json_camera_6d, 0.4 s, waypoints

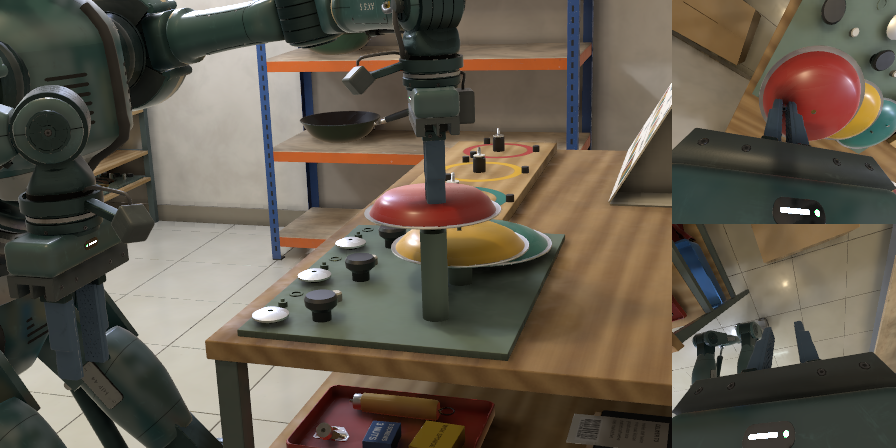R -225 118 893, 6 96 27, -36 27 -89, 29. L 112 -37 1134, 6 96 27, 0 -27 96, 7. Base. Camera 461, -6 -96 -28
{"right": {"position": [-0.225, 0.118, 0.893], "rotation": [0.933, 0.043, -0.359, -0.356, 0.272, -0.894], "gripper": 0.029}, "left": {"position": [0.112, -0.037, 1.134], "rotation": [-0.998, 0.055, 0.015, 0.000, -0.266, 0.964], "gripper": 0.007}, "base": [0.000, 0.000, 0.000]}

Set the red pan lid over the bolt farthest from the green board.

{"right": {"position": [-0.225, 0.118, 0.893], "rotation": [0.933, 0.043, -0.359, -0.356, 0.272, -0.894], "gripper": 0.029}, "left": {"position": [0.112, -0.041, 1.133], "rotation": [-0.998, 0.055, 0.016, 0.001, -0.267, 0.964], "gripper": 0.000}, "base": [0.000, 0.000, 0.000]}
